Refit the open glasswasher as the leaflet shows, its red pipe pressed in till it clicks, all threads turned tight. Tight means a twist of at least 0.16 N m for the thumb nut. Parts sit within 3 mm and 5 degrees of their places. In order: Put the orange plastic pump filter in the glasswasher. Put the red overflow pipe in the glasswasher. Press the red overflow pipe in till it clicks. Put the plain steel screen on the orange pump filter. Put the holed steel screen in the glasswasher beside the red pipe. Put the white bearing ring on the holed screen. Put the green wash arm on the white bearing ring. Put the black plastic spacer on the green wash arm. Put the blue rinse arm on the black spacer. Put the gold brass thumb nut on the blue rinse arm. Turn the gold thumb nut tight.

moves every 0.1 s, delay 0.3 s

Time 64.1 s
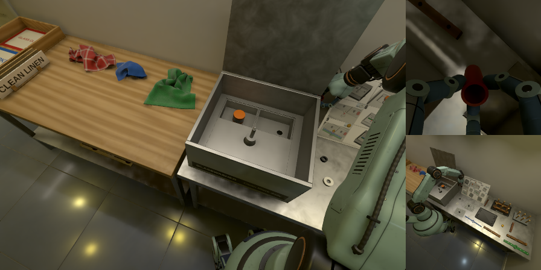C558 R620651393482595527597522490023t500482644i516512645m482510645e588549313 E492558

R500478503496495503500
R501478504494496502500
R502480504494499500500
R502482503496502500500
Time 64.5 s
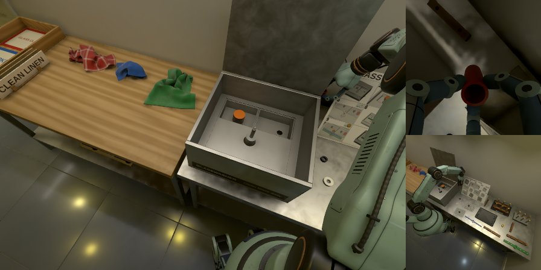C558 R619642394475595521597526497023t500482644i517512645m482511645e589551314 E492558

R502481504499503501500
R503480506501503502500
R504477507502503503500
R506474506504504503500
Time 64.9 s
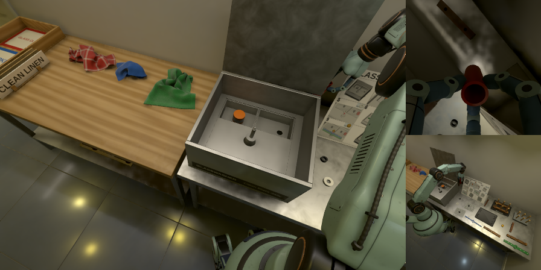C558 R620634396474596514596526495023t500482644i517512645m482511645e590554315 E492558

R508472501505504504500
R510470496505505505500
R512473490504505505500
R513478484503504504500
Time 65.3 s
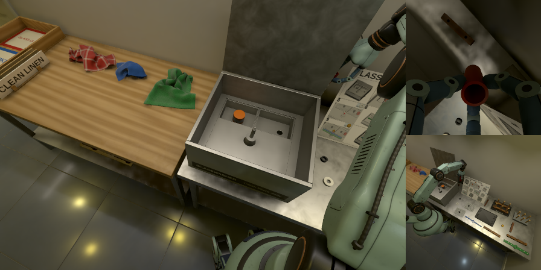C558 R622623399472594520595531491023t500482644i517511645m482511645e592553313 E492558

R512483479503504502500
R509485476502504501500t500538471i456471449m546474447
R505488473501504500500
R500491470501504498500
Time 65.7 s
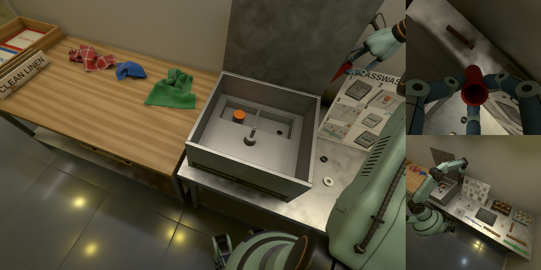C558 R627612394467591527592537487023t500482644i517511645m482511645e594545307 E492558

R491492467501504496500
R481493466500504494500
R474495469500503494500
R469498476499502495500
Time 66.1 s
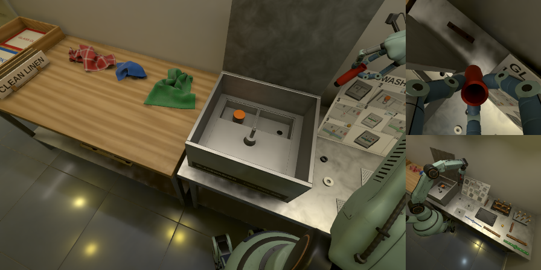C558 R629607382470590531591536482023t500482644i517511645m482511645e588530296 E492558

R464501483499502496500
R458504489498501497500
R454511493498501497500
R452520496497500496500
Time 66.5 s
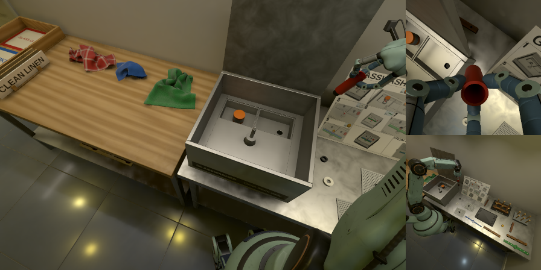C558 R617605370480592533593529478023t500482644i517511645m482511645e574517286 E492558

R455529497496500495500
R463538498495500494500
R471544497494499494500
R476547496494499494500
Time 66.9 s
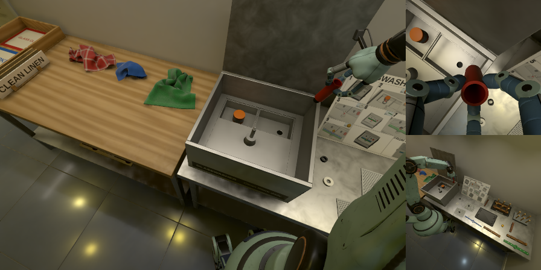C558 R597612367486594530595522476023t500482644i517511645m482511645e563512282 E492558

R481542496494499495500
R486533497496498496500
R492520497498499497500
R497508498
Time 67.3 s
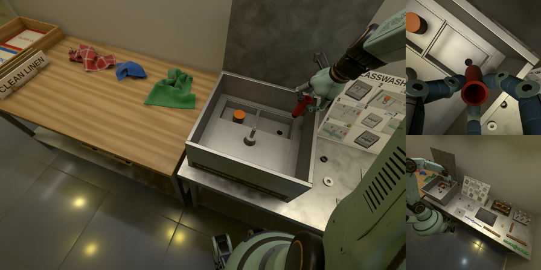C558 R585631365494597522596511476023t500482644i517511645m482511645e561516289 E492558

hold
hold
Rt500538472i456471449
hold
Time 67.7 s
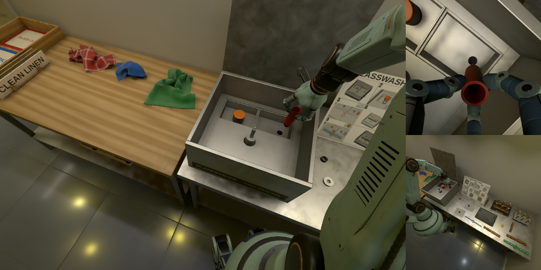C558 R582638364498598519597507477023t500482644i517511645m482511645e560517291 E492558

R500502501
R499511505
R499522508
R499527506
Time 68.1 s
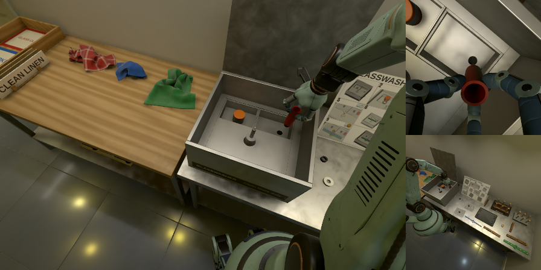C558 R582639364497598519597507477023t500482644i518510645m483511645e560517292 E492558

R500527503
R500525500
R500523500
R500520500
